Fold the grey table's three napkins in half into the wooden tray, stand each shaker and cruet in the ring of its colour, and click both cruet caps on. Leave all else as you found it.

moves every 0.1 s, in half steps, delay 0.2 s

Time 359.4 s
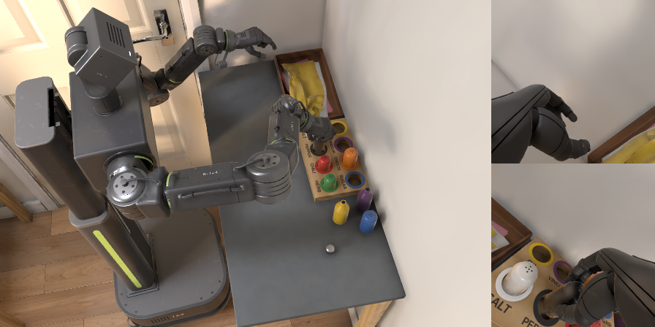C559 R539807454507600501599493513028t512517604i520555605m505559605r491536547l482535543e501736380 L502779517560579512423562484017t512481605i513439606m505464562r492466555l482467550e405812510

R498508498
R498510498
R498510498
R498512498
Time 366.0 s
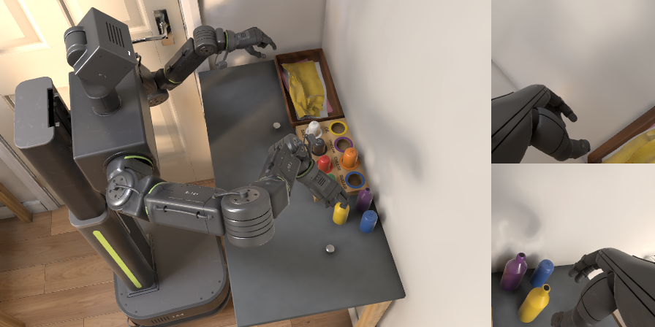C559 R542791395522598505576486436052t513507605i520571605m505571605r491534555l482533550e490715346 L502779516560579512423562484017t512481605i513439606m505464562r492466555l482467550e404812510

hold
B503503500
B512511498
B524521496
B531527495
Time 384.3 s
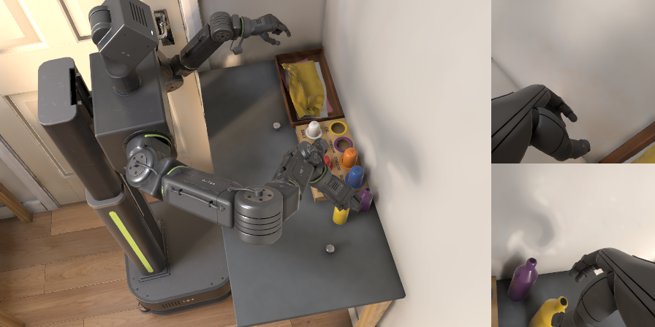C559 R551798396522597508577487438053t512507604i520572605m505572605r492534555l482532549e495719349 L514779529561579512423562486017t512481605i513439606m505464562r492466555l482467550e416812524

R498524502
R498530502e510526501
R498532500e510530501
R498532500e508532497
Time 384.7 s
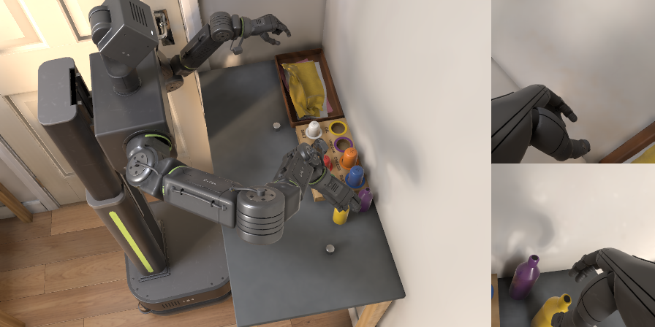C559 R551801397523597508577487438053t512507604i520572605m505572605r492534555l482532549e496720350 L514779529561579512423562485017t512481605i513439606m505464562r492466555l482467550e416812524

R498530500
R498530500
R498528500
R498528500
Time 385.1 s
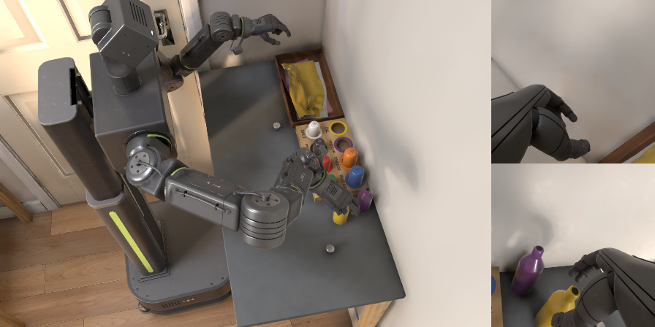C559 R551806397523597508577487438053t512507604i520572605m505572605r492534555l482532549e498725350 L514779529561579512423562486017t512481605i513439606m505464562r492466555l482467550e416812524

R498526500
R498524500e506524502
R498518500
hold
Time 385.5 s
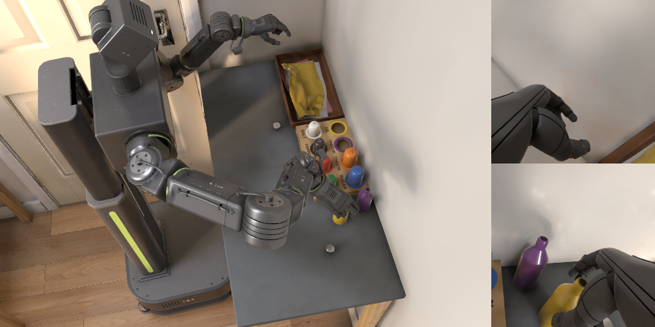C559 R551811397523597508577487438053t512507604i520572605m505572605r492534555l482532549e499728350 L514779529560579512423562485017t512481605i513439606m505464562r492466555l482467550e416812524

hold
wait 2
Rt500506500i500495500m500495500
hold
Ri500495500m500495500
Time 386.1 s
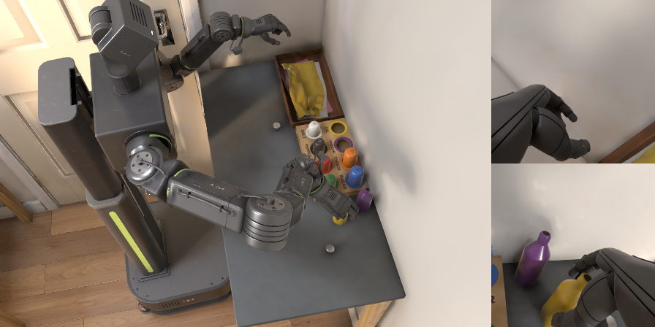C559 R551812397523597508577487438053t512507604i520572605m505572605r492534555l482532549e499730350 L514779529561579512423562486017t512481605i513439606m505464562r492466555l482467550e416812524

Rt500504500i500495500m500495500
Rt500504500i500495500m500495500
Rt500504500i500495500m500495500
Rt500504500i500495500m500495500
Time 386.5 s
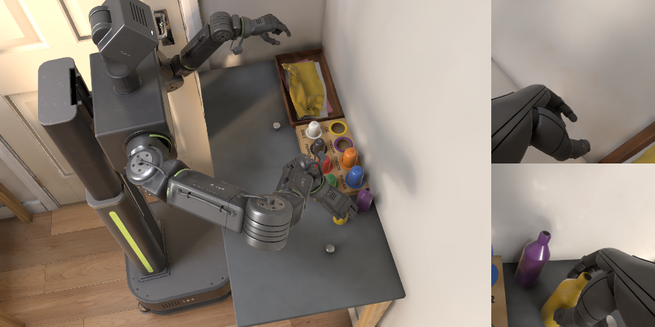C559 R551812397523597508577487438040t513513604i520565605m505565605r492534555l482532549e499730350 L514779529561579512423562485017t512481605i513439606m505464562r492466555l482467550e416812524

Rt500499500i500495500m501500500
Ri500495500
Rt500505499i500499499m500497499
Rt501514498i500497499m500494498r500500498l500501499
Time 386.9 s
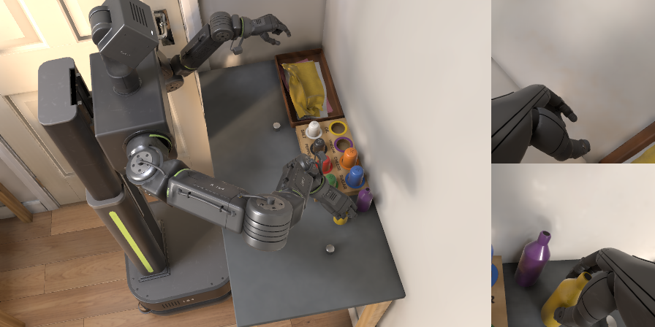C559 R551812397523597508577487438036t513513605i520560605m505563606r492534555l482532549e499730350 L514779529561579512423562486017t512481605i513439606m505464562r492466555l482467550e416812524

Rt501516497i499496499m500493498l501500498
Rt501514498r500500497
Ri499494499m500492498l501500498
Rt501513498i499493499r500500498l501500498
Rt501514498r500500498
Rr500500498l500500498
Rt501515497r500500498l500500498
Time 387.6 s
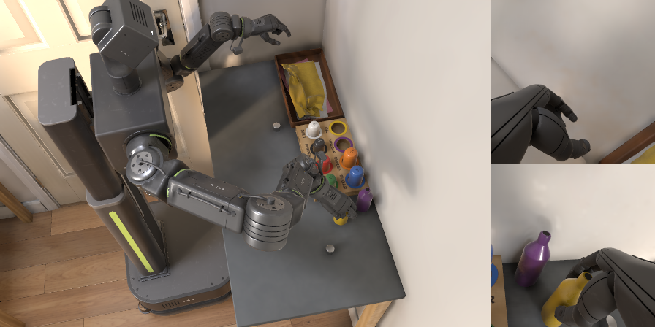C559 R551812397523597508577487438033t513515604i520560605m506562605r492534552l483533546e499730350 L514779529561579512423562486017t512481605i513439606m505464562r492466555l482467550e416812524

Rr500500498
Rt501516497m499492498r500500498l500501499
Rm499491498r500501498l500501499
hold
Ri499492498l500501499
Rt501517496m500491497r499501499
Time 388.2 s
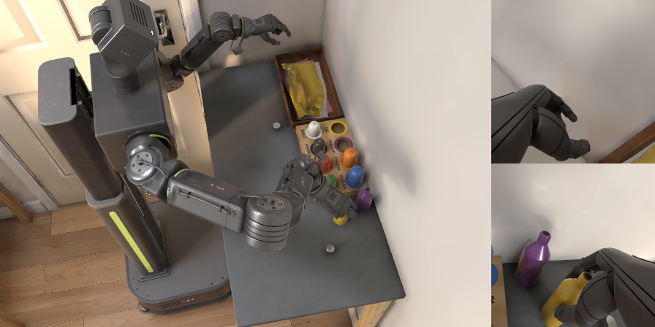C559 R551812397523597508577487438033t513515604i520560605m505562605r492534548l482534544e499730350 L514779529561579512423562486017t512481605i513439606m505464562r492466555l482467550e416812524

hold
Rl500501500
R498496500t500518496m500491497r500501499
R498484500
R498468498
R498452498
R498440498
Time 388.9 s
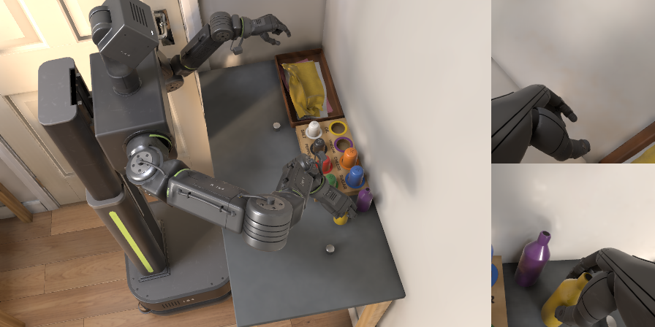C559 R551812397523597508577487438033t512515604i519559605m505561605r492536547l482535543e499730350 L514779529560579512423562486017t512481605i513439606m505464562r492466555l482467550e416812524

R498428500e483464487
R498418504
R497414518500502500500
R497418538500504500500
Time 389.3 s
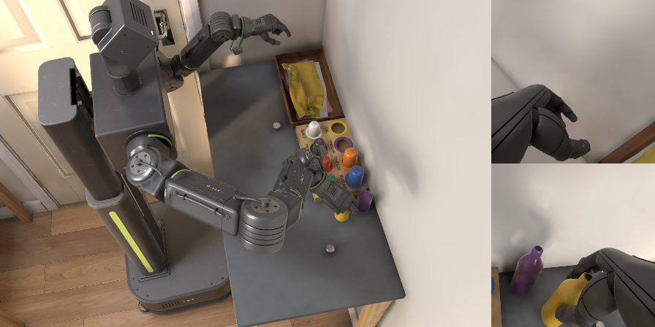C559 R551804397523597508577487438033t512515604i519559605m505562605r492536547l482535543e497727347 L514779529561579512423562486017t512481605i513439606m505464562r492466555l482467550e416812524

R497430560500506500500e516456551
R498446580500508500500e526444582
R497464594500508500500e529436611
R498478604500510500500e528436631
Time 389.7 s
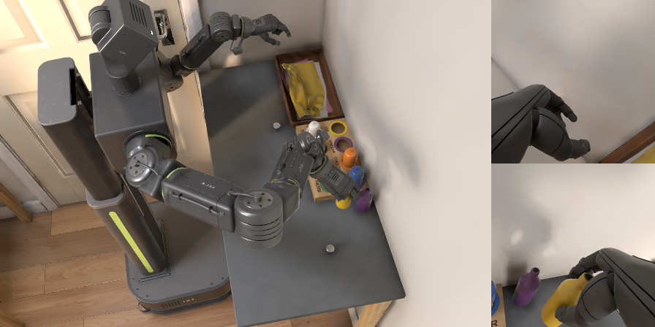C559 R551791401523597508576487437033t512515604i519559605m505562605r492536547l482535543e496720349 L513779529561579512423562486017t512481605i513439606m505464562r492466555l482467550e416812524

R499486608500510500500e523442642
R499490612500510500500e515454646
R499492616500508500500e511472641
R499494618500508500500e503482641
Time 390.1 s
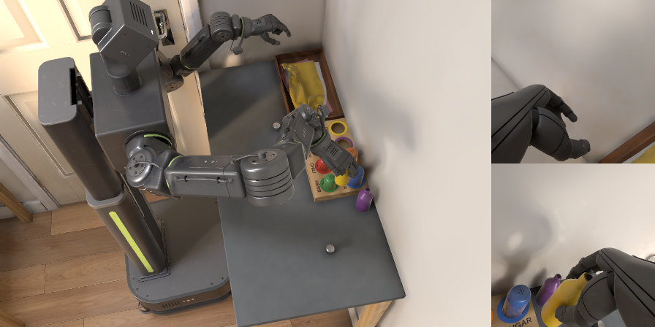C559 R552787417523597507573487433033t512515604i519559605m505562605r492536547l482535543e500710368 L514779530560579512423562485017t512481605i513439606m505464562r492466555l482467550e416812524

R501496620500508500500e499498634
R503500621e500516626
R505504619502506498500e501532614
R505506615502506498500e500542606
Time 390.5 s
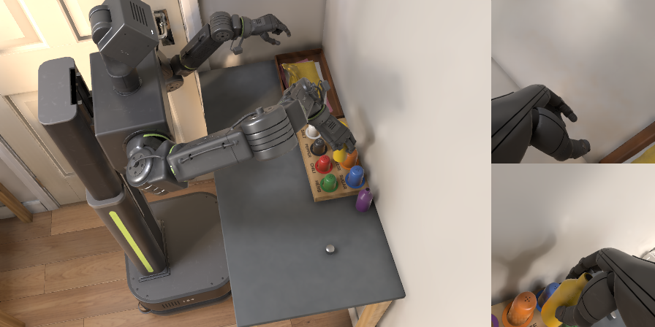C559 R552786436523597505569487429033t512515604i519559605m505562605r492536547l482535543e501706391 L514779530560579512423562485017t512481605i513439606m505464562r492466555l482467550e416812524

R506510607502506500500e498550598
R506516599502506500500
R507522589
R508530575
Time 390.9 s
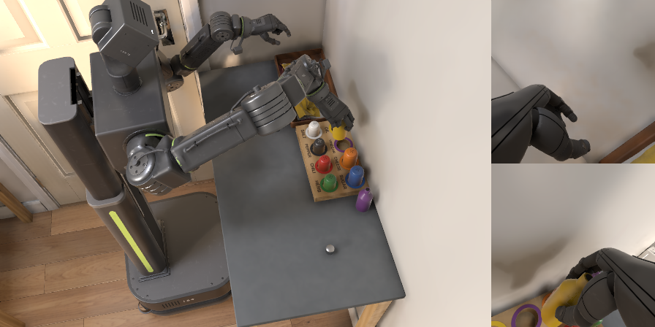C559 R553787455524597504567487427033t512515604i519559605m505562605r492536547l482535543e501711409 L514779530560579512423562485017t512481605i513439606m505464562r492466555l482467550e416812524

R509538559500500498500
R509546541
R506548525
R503546512
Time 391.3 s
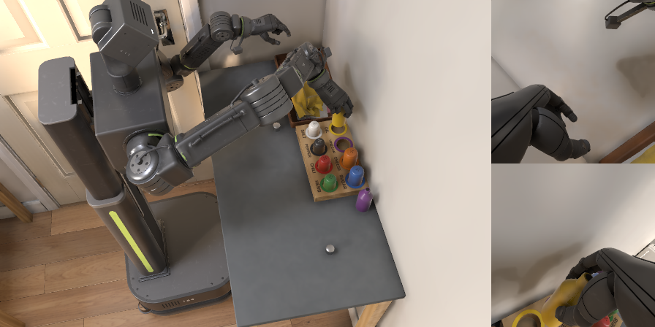C559 R555791468523597504565487425033t512515604i519559605m505562605r492536547l482535543e500721421 L513780530560579512423562485017t512481605i513439606m505464562r492466555l482467550e416812524

R502540504
R500536500
hold
R498512496
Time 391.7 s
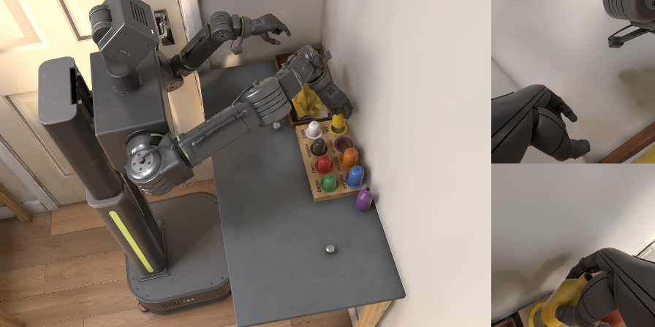C559 R556799472524597504565487425033t512515604i519559605m505562605r492536547l482535543e500728425 L514779530561579512423562485017t512481605i513439606m505464562r492466555l482467550e416812524

hold
hold
hold
hold
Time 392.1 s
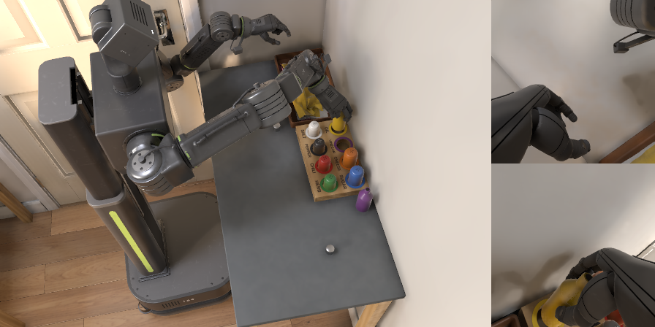C559 R556802472524597504565487425033t512515604i519559605m505562605r492536547l482535543e500731426 L514779530561579512423562485017t512481605i513439606m505464562r492466555l482467550e416812524

hold
hold
R498498496
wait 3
R498500498
R498504498
R498506500
R498506500e502516498
R498508500
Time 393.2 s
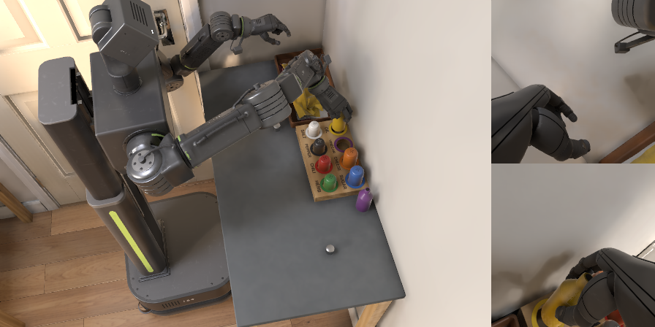C559 R556803472524597504565487425033t512515604i519559605m505562605r492536547l482535543e500731426 L513779530561579512423562485017t512481605i513439606m505464562r492466555l482467550e416812524

R498510498t502518496i499492498m500490497
R498512496
R498512496
R498512498
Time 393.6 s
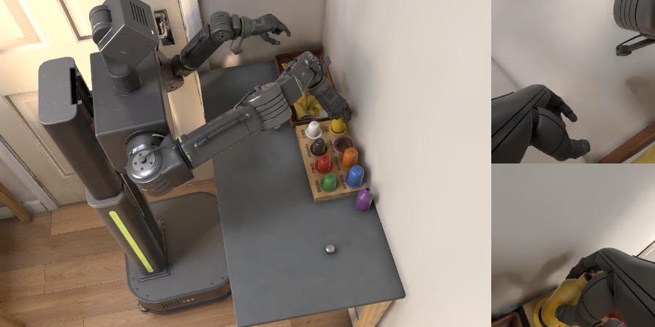C559 R556805472524597504565487426033t512515604i519559605m505562605r492536547l482535543e500733426 L514780530561579512423562485017t512481605i513439606m505464562r492466555l482467550e416812524

R498510498
R498510498
R498512498
R498512498
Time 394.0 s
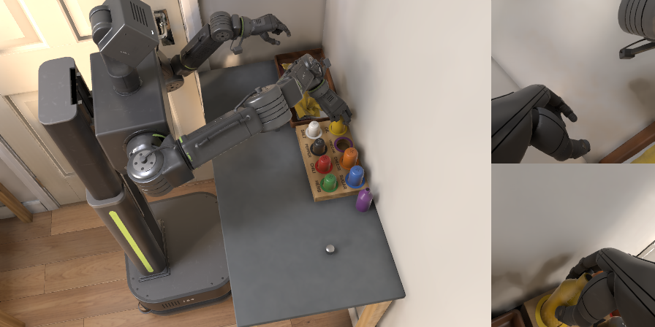C559 R556807472524597504565487425033t512515604i519559605m505561605r492536547l482535543e501735426 L513779530561579512423562485017t512481605i513439606m505464562r492466555l482467550e416812524

R498512498e502520496
R498512498
R498512496
R498512496
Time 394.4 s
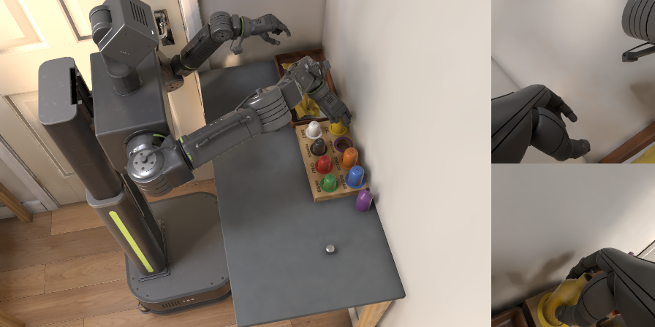C559 R556809472524597504565487426033t512515604i519559605m505561605r492536547l482535543e501737426 L513779530561579512423562485017t512481605i513439606m505464562r492466555l482467550e416812524

R498510498
R498496498
hold
R498496498
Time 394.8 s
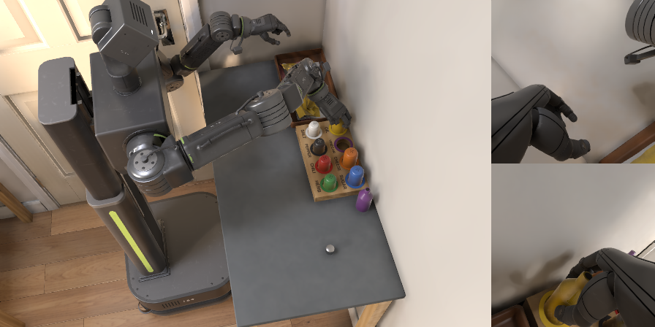C559 R556811472524597504565487425033t513515604i519560605m505561605r492536547l482535543e501739426 L513779530561579512423562485017t512481605i513439606m505464562r492466555l482467550e416812524

hold
hold
Rt499518496
Rt499511498i500495499m500494498
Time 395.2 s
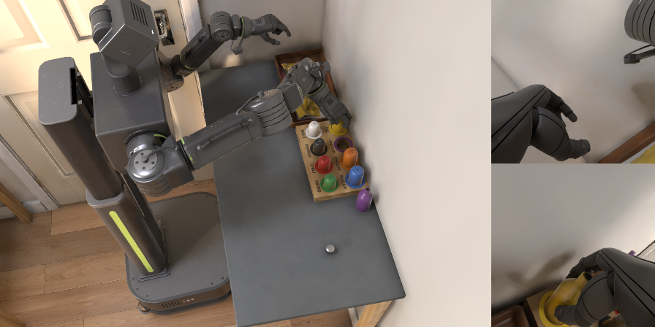C559 R556810472524597504565487425033t513515604i519560605m505561605r492536547l482535543e501738426 L514780530560579511423562485017t512481605i513439606m505464562r492466555l482467550e416812524

Rt500502500i500499500m500499500
Rt501499500i500501500m500501500
Rt501499500i500502500m500501500
Rt501498500i500502500m500502500
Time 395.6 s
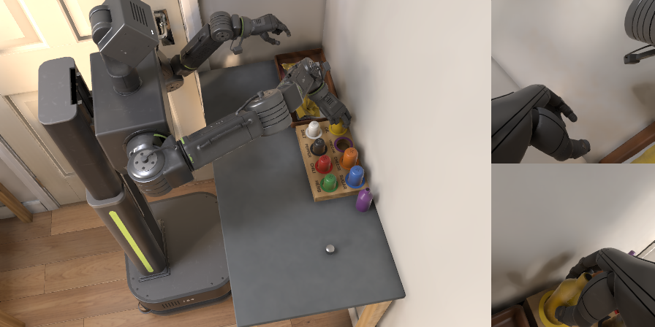C559 R556810472524597504565487425034t512515604i520560605m505562605r492536547l482535543e501738426 L513779530561579512423562485017t512481605i513439606m505464562r492466555l482467550e416812524

Rt500498500i500503500m500502500
Rt500495500i500507500m500506500r500500501l500499502
Rt500497500m500505500r500499503l500498503
Rr500497504l501497503
